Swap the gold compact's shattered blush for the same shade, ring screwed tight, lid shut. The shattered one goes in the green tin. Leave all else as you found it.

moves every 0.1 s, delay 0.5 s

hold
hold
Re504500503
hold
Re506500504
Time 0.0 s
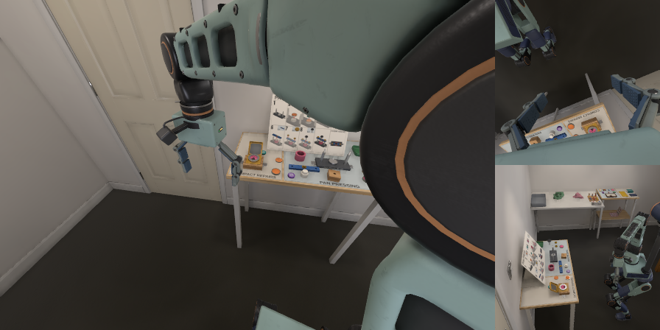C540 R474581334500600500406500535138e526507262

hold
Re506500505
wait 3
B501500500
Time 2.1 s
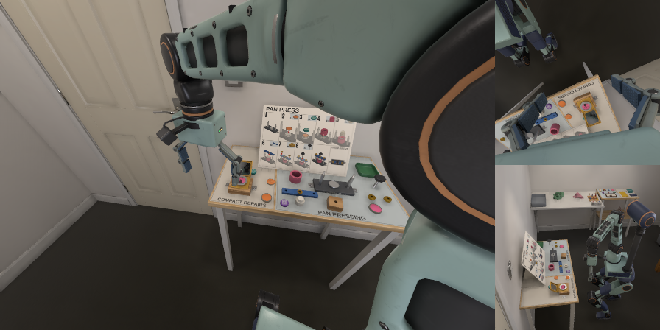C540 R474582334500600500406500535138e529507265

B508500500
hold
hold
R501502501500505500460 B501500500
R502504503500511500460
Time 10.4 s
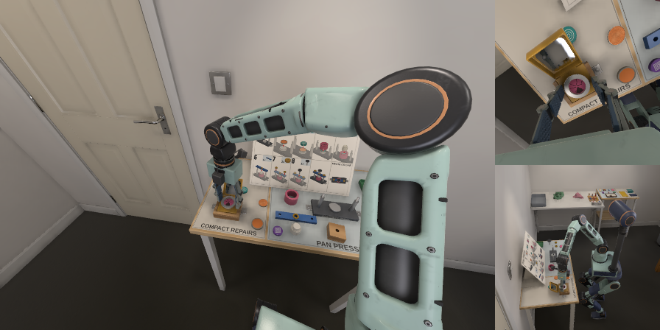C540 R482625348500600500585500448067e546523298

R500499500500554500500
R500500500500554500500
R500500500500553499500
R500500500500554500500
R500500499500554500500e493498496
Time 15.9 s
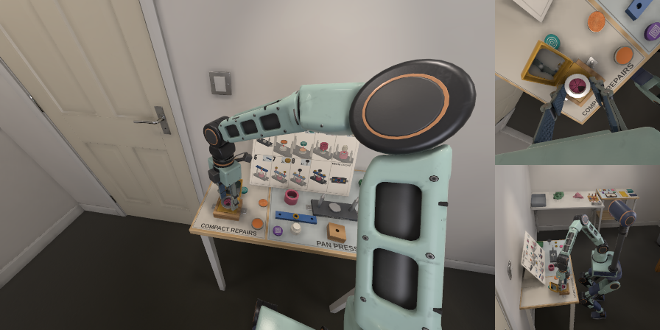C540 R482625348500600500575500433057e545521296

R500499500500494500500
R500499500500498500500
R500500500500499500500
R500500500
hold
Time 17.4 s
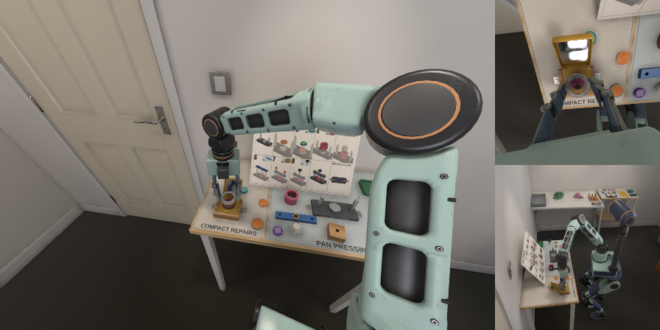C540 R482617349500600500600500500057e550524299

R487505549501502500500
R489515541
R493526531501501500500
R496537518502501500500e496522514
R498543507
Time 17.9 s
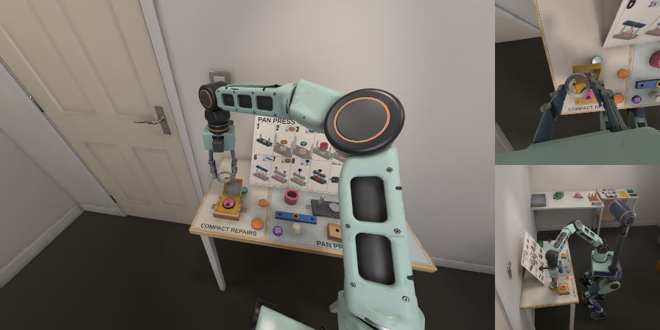C540 R477608369500600499600500498057e543532308

R499537502
R500528500
R500518500
R500511500
R500506500
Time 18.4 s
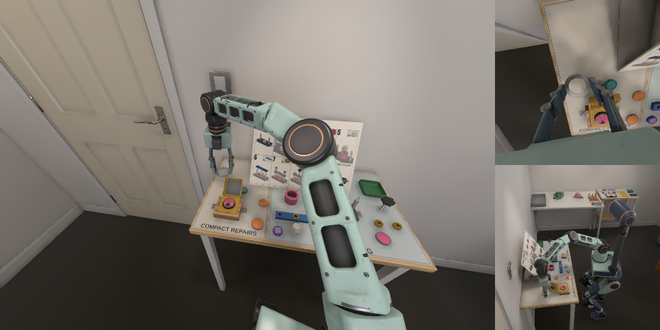C540 R473621385500600499600500495057e531548320

R501504500500500500510
hold
R500500500
hold
hold
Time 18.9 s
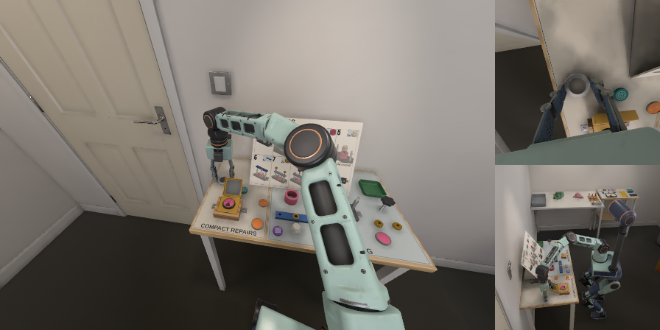C540 R473633385500600500600500495057e533552322

hold
R500495500
R500489500
R500479500
R500470499500500500485
R501462496
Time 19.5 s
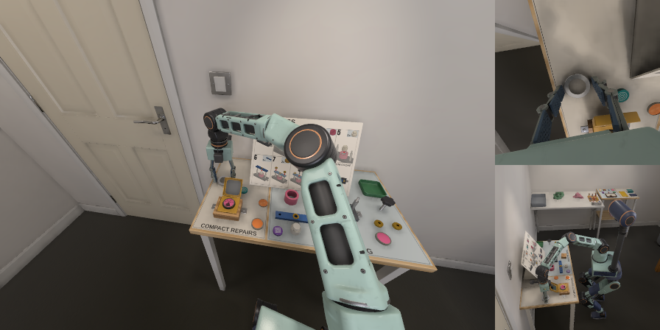C540 R473634385500600500600500495067e533552322

R502459490
R505468479
R508479468
R511490460e527472479
R511498454
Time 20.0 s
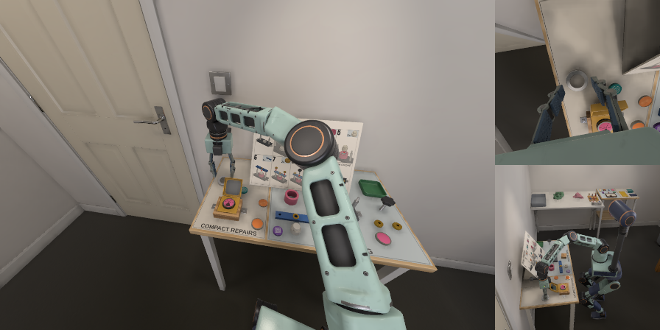C540 R473623385500600500600500495060e532549320

R512502452
R511504454
R509512463
R507521473
R504522485
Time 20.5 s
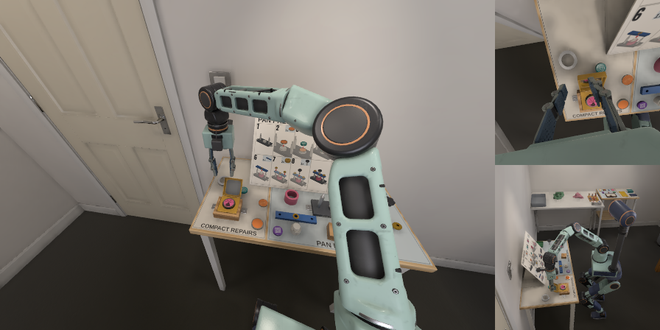C540 R477610369500600501600500495052e540535311

R502517494
R501510499
R500504500
hold
hold
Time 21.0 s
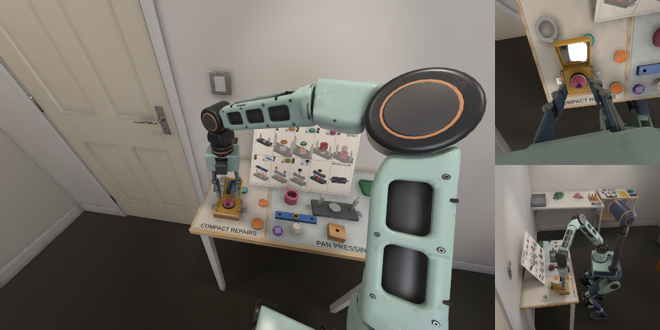C540 R482617349500600500600500495052e550524298

hold
R499504500
R499509500
R499510500
R500508500
R500506500
R500504500
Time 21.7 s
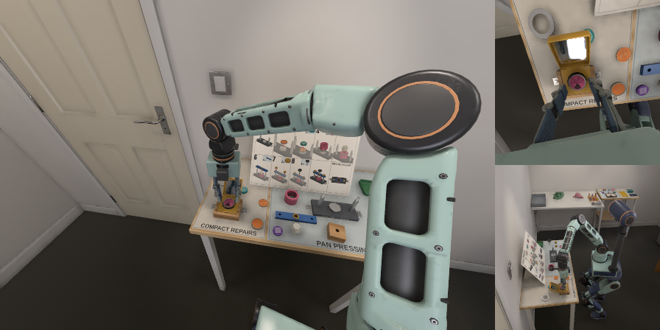C540 R482620348500600500600500495052e550524299

hold
hold
R500500500500500500489
hold
hold
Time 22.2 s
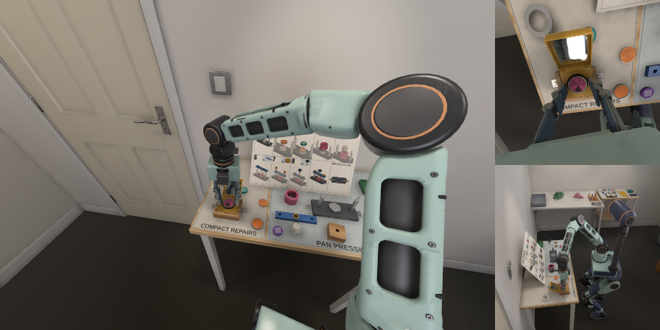C540 R482625348500600500600500495052e550526301

hold
hold
hold
R500496500500500500496
R500490500
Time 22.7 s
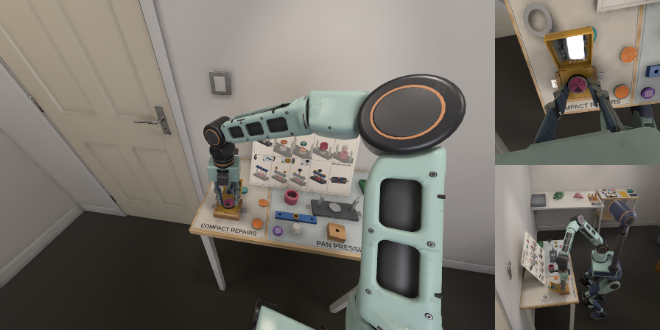C540 R482625348500600500600500495044e550526301

R500479500
R501469500
R507464500500504499500
R517464502500508499500
R529474503500513500500
R540488504499518500500
R545497505499520500500e517492481
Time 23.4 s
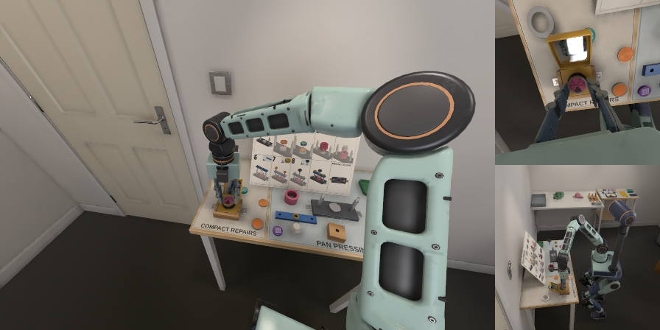C540 R482620348499600500600501495043e550524299

R547499505500521500500
R548500505500522499500
R549500505500522499500
R548501505499521500500
R548500506500522500500
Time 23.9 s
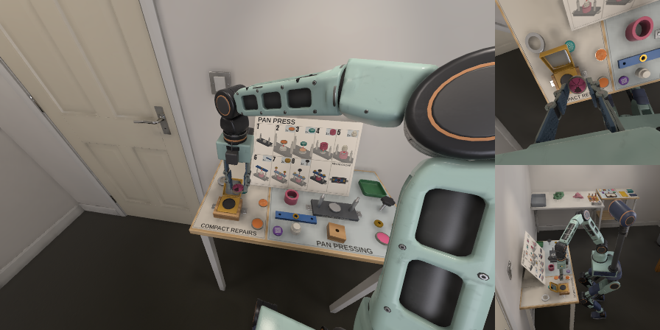C540 R494605350500600500597501476043e554517288

R548500506500522499500
R548500505500522499500
R548500505500522499500
R548500505500521499500
R547500506500521499500
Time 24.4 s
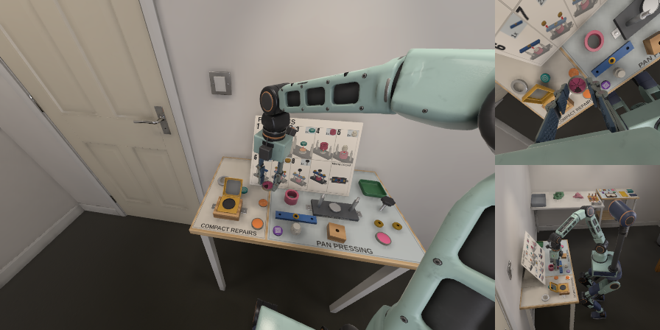C540 R520605352499600500580501439043e561513277

R548500506500522500500
R548500505500522500500
R548500505500522499500
R547500506500521499500
R548500506500521499500
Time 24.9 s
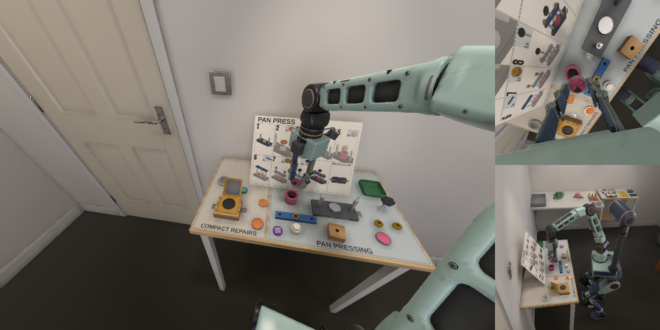C540 R550605356500600500544500410043e566512272

R548500505500522500500
R548500505500522500500e518510506
R547500506500522499500
R547500506500521499500
R547500506500521499500
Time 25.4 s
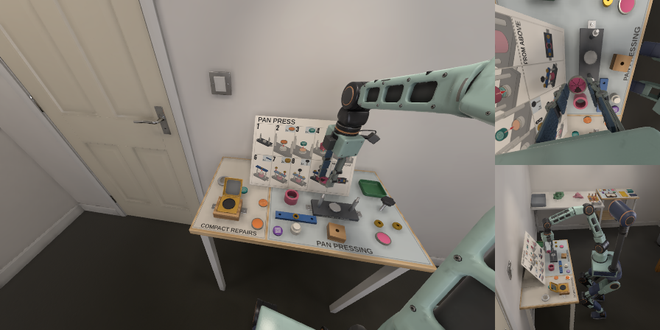C540 R574605358500600500507500400043e571514273

R549500506501522499500
R547500508501522499500
R546499510500522499500
R543500515500521500500
R539501518500520500500
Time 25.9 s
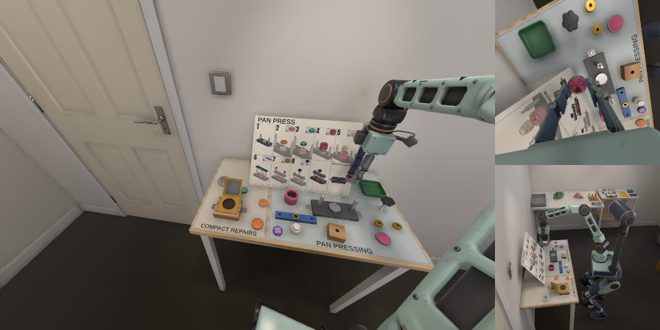C540 R600605361499600500466499406043e580520277

R529505518500517499500
R518511517501512499500
R510524512501507499500
R506535506500503499500
R503533503
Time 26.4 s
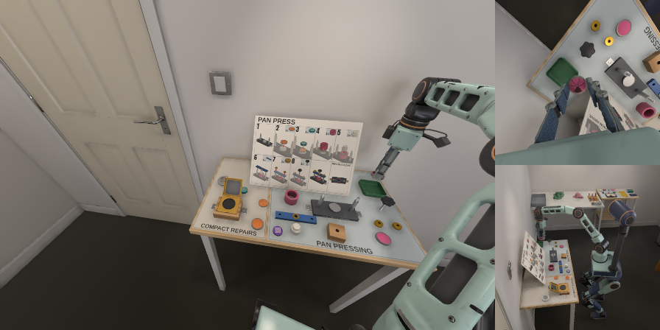C540 R626605366499600500431499428043e589532287

R501523501
R500511500
hold
R500500500
hold
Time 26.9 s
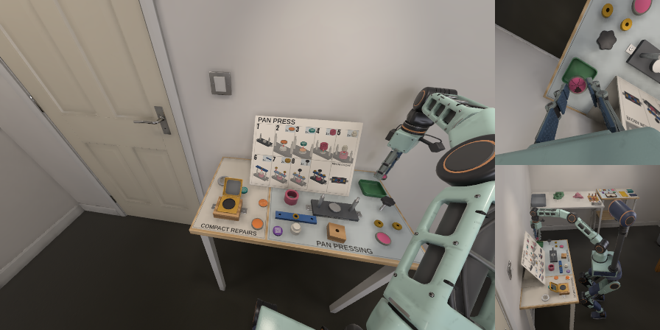C540 R636615373500600500417500444043e593544297

hold
R498505497
R496511495
R496516495500501500500
R497519497
R499517499
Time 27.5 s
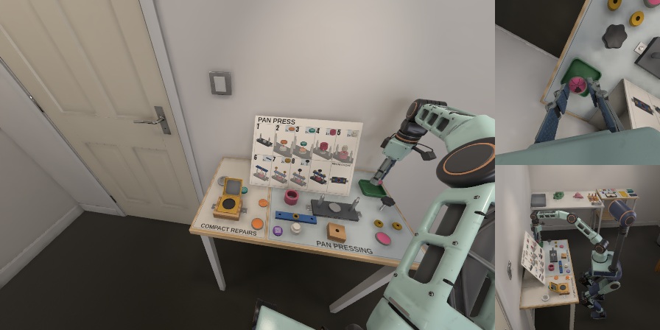C540 R636622374500600500418500443043e594545296

R500511500
R500506499
R500503500500500500510
R500501500500500500506
hold
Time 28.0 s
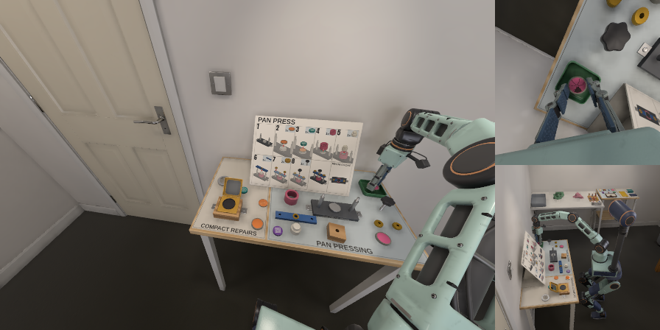C540 R634629372500600500417500444043e595544295

hold
hold
hold
R500495500
R500489500e501498497
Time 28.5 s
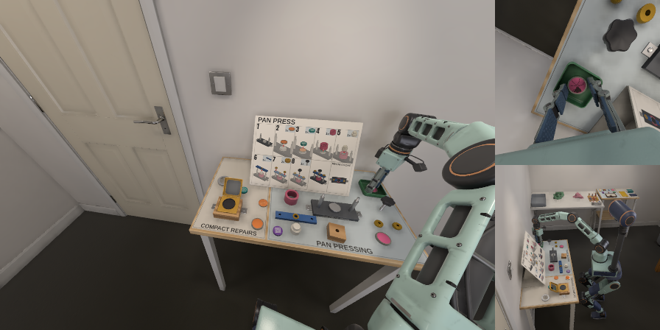C540 R634632372500600500417500444049e595545295

R500478501e500497495
R500468499500500500507e496493496
R498463493500501500500
R494463487500502500500
R490473475500504500500
R486484464500506500500
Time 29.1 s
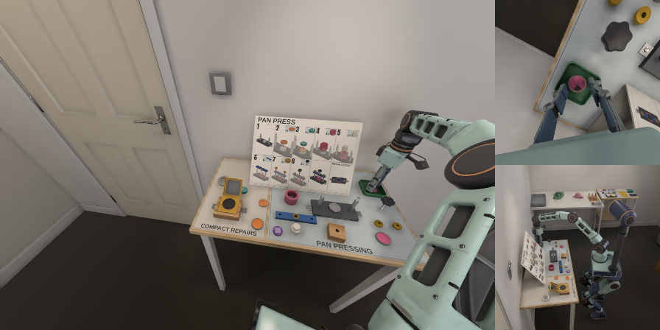C540 R634628372500600500417500444049e595544294

R484494457500507501500
R483499454499508501500
R483500454499508500500
R482500453499508500500
R482500454499508501500
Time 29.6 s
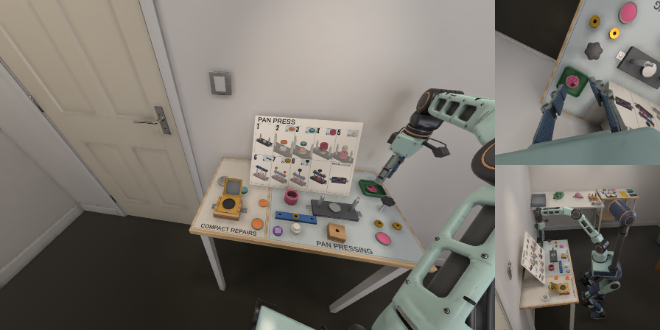C540 R631611363501600500415501448056e591534287

R483501454499508501500
R484506457500507501500
R486513463500506501500
R490524474499505501500
R495532486
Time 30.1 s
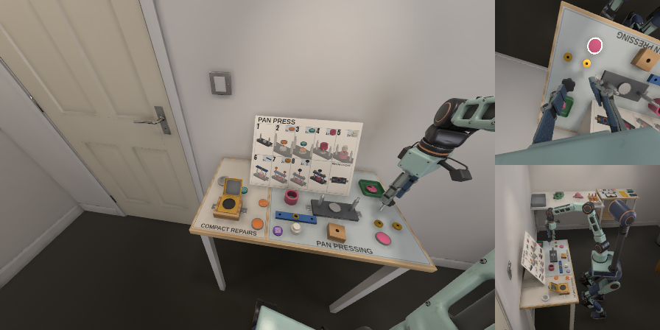C540 R622610338501600501408501461056e579516267

R498530494499501500500
R499521498
R499511500
hold
hold
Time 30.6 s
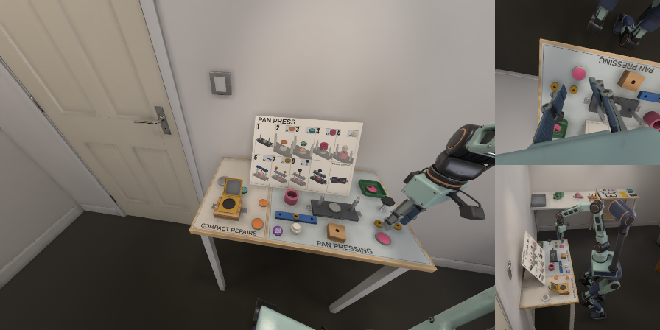C540 R614618319500600501404500472056e566508256

hold
hold
R500504499
R499508498
R499511498
R499511498
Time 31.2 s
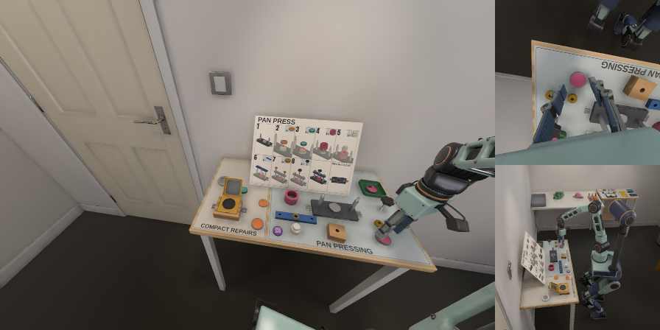C540 R614626318500600500404500473056e569510258

R500510499
R500507499e506502499
R500504500
R500502500
hold
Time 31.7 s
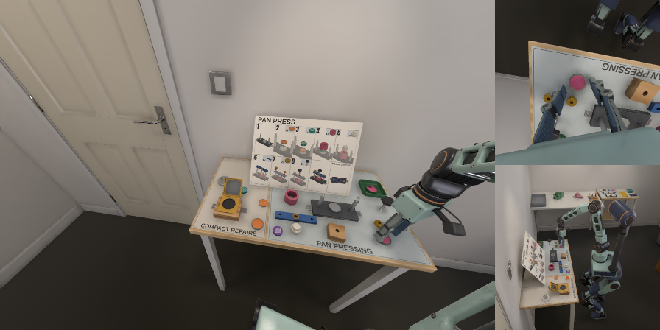C540 R614630318500600500404500473056e570510258

hold
R500500500500500500484
hold
hold
hold
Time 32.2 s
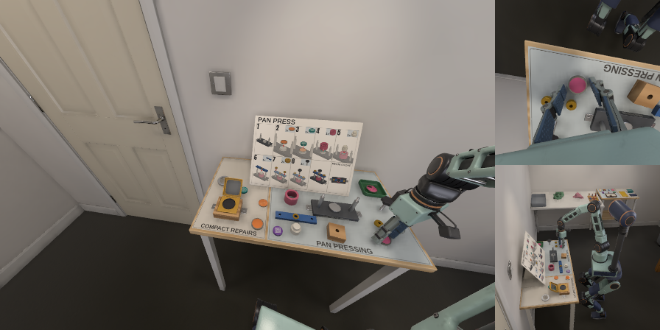C540 R614632318500600500404500472056e572511259

hold
hold
R500495500500500500496
R500488500
R500476500
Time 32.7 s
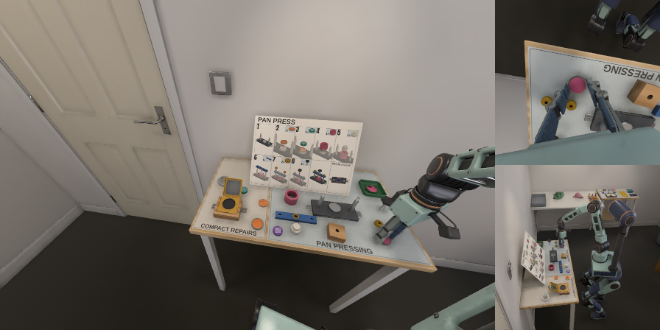C540 R614632318500600500404500472043e572511259

R499466500
R493461502500496500500
R485464503500491501500
R474476506499484501500
R464489508499478500500
R459496509500475500500
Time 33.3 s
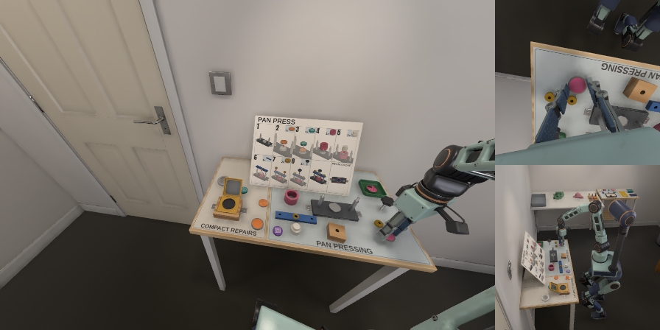C540 R613623318501600500404501473043e567509256

R457498510500474501500
R458500510500474501500
R457501510500474501500
R458500509500474500500
R458500510500474500500
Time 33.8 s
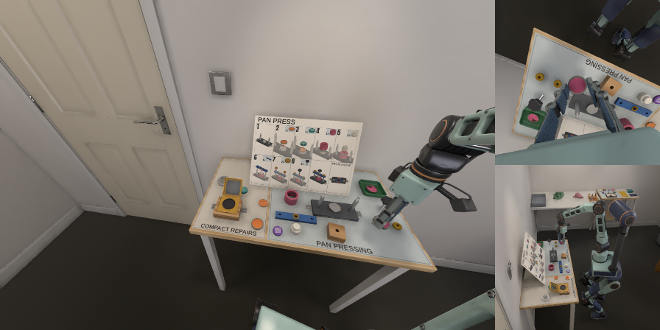C540 R600611321501600500415501447043e557506253

R458500510500474501500
R458501510500474501500
R458500510500474501500
R457500510500474501500
R457500510500474501500
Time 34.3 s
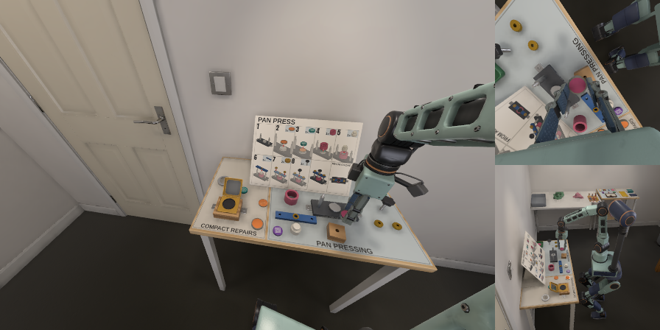C540 R577611326501600500452500412043e547504252

R458500510500474501500
R458500510500475501500
R458500510501474501500
R458500510501474501500e512503514
R458500509500474500500
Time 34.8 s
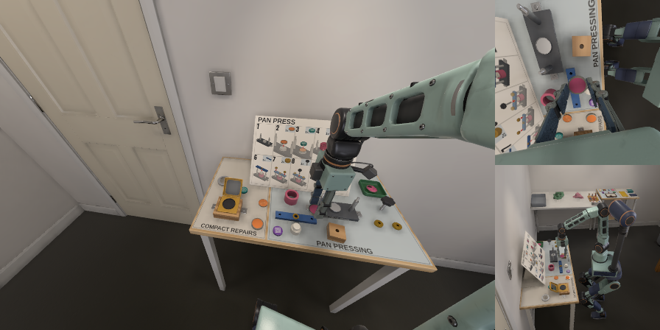C540 R553611332500600500500500400043e544504252

R459500510500474500500
R456500510500474501500
R457500510500474501500
R459500510500474501500
R457500511500474501500
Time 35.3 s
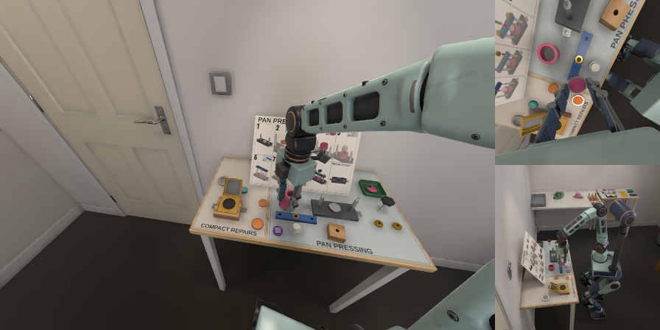C540 R530611337500600500548500412043e547505258

R457500510500474501500
R458501510501474501500
R459503510501475501500
R465511508500479500500
R473519506500484500500
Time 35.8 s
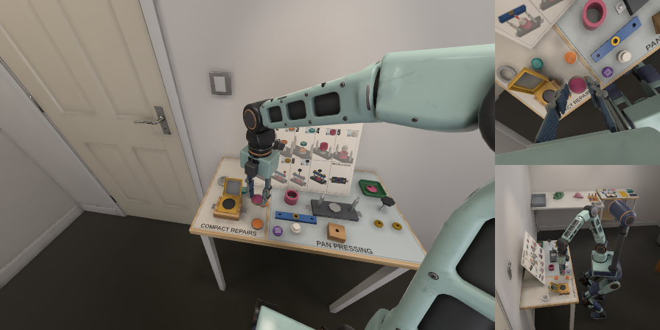C540 R506611343500600499585499447043e553510274

R485521504501490501500
R494518502
R499511500
R500504500500500500500
hold
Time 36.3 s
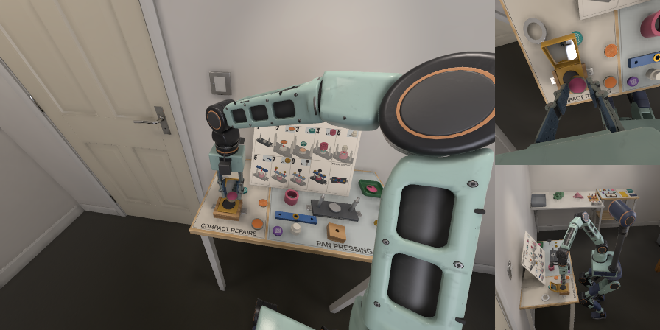C540 R484615347501600499599499489043e550519293

hold
hold
R501503500
R501507500
R500508500
R500507500
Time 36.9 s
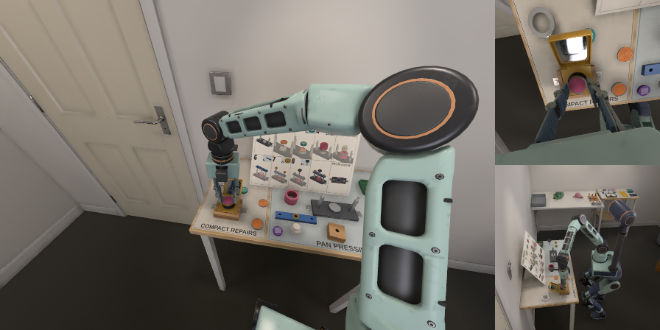C540 R481621348500600500600500495043e548523298

R500505500
hold
R500501500
hold
hold
R500500500500500500510
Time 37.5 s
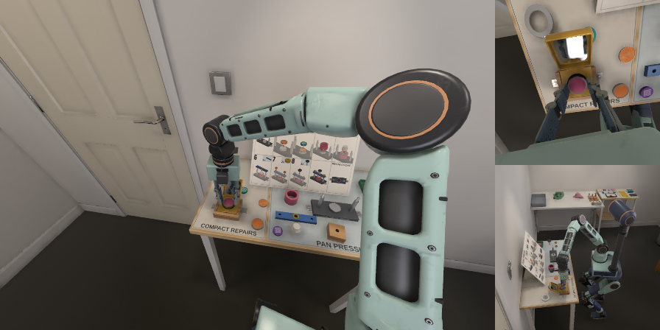C540 R482624348500600500600500495043e548524299

R500500500500500500508
hold
hold
R500499500
R500495500
R500490501
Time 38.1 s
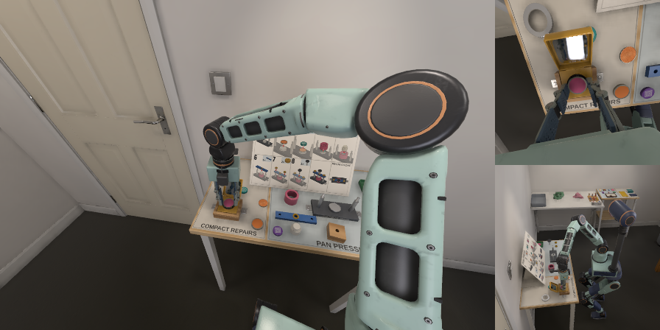C540 R482625348500600500600500495044e548524299

R499480502
R499472505500500500518
R496471515
R494477526
R491487537
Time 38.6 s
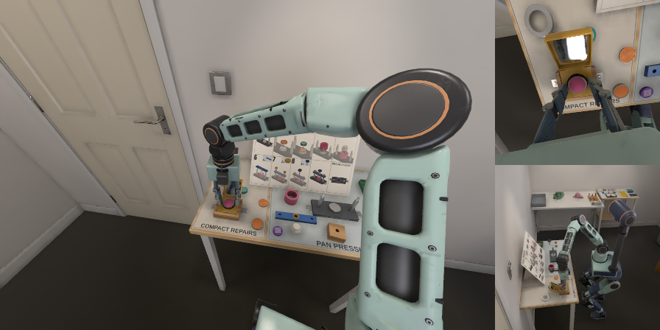C540 R482624348500600500600500495051e548524299

R489495545
R488500548
R488503548
R490510542
R492519534
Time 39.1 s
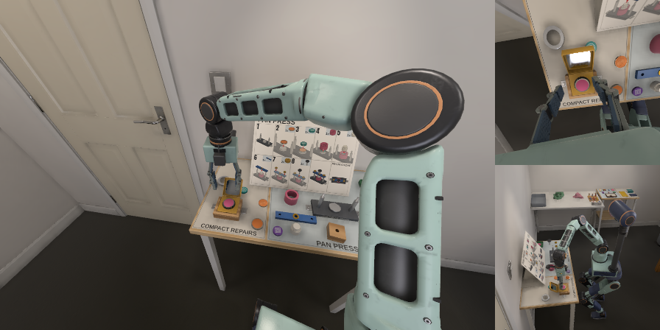C540 R480610357500600500600500495069e546524299

R495529522
R497535511
R499530504
R499520501
R500510500
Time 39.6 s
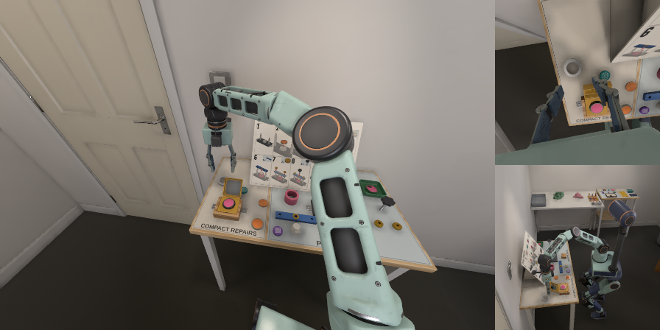C540 R474613381500600499600500495069e534540315

hold
hold
hold
hold
R500505500
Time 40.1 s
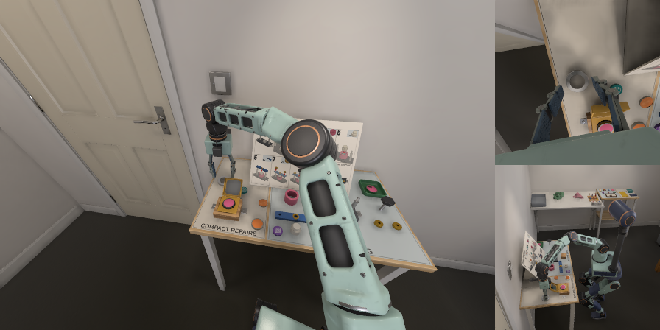C540 R473627385500600500600500495069e531549320

R500510500
R500512500
R500510500
R500507500
R500504500
hold
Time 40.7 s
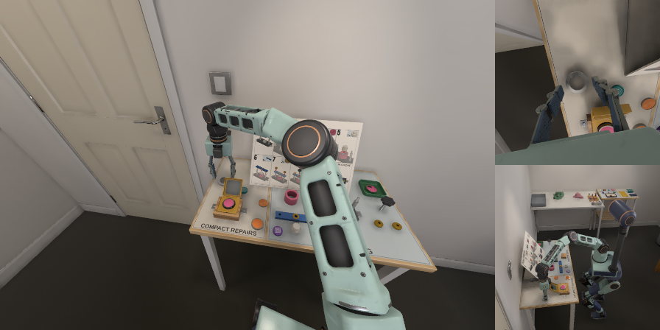C540 R473629385500600500600500495069e531549320

hold
R500500500500500500477
hold
hold
hold
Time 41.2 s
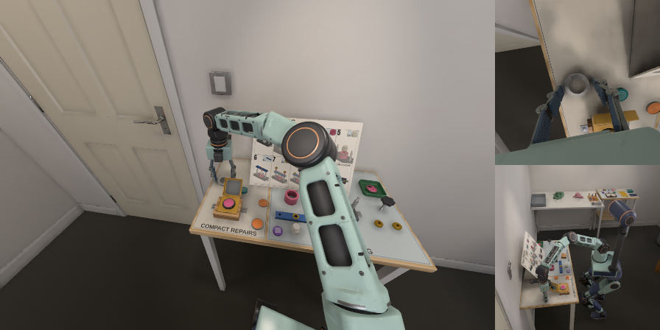C540 R473633385500600500600500495069e531550321

hold
hold
hold
hold
R500495500
R500488500
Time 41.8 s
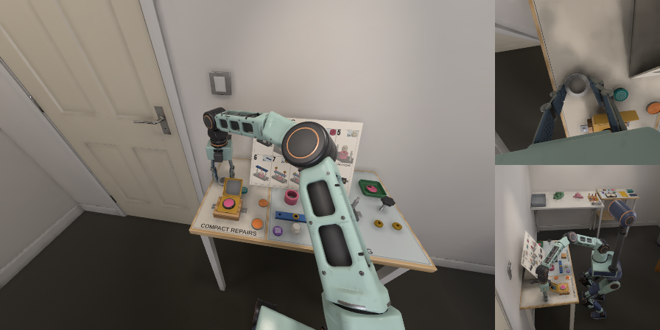C540 R473633385500600500600500495057e531550321

R500475500
R500465499e499493496
R501458496
R503458490
R505467477499499500500
R508479465499498500500
R511491456500497500500
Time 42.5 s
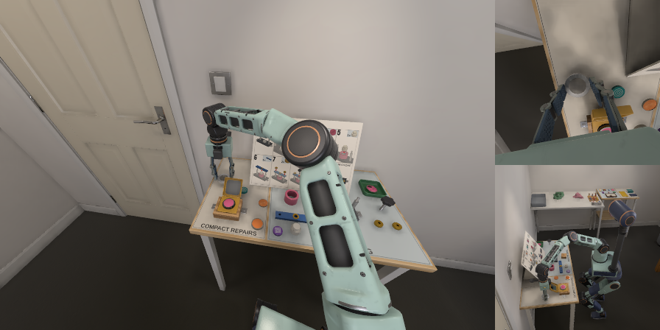C540 R473627385500600500600500495057e531548320

R512498451
R512503450499498500500
R511508454498497500500
R509518465
R506527477
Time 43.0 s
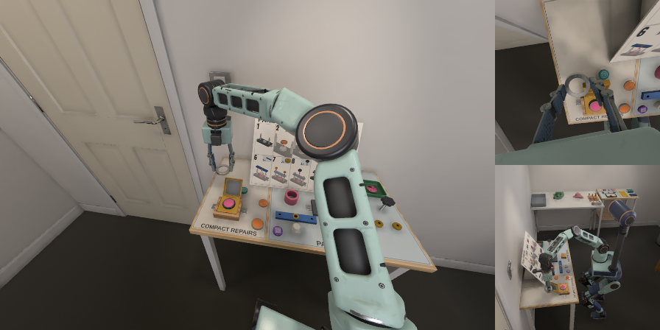C540 R475609376500600500600500497057e536537312

R502527488
R501521496500499500500
R500512500
R500504500500500500500
R500500500
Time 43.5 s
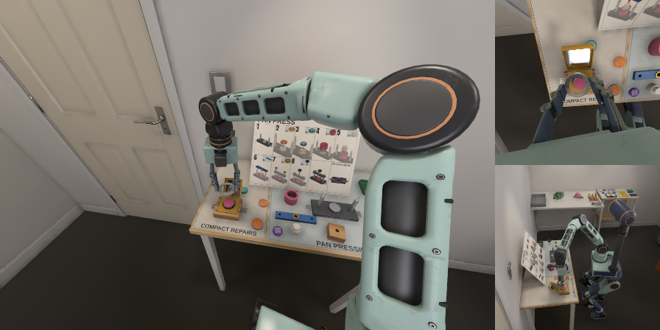C540 R481612352500600501600500501057e547522297

hold
hold
R500503500
R500507499
R499508499
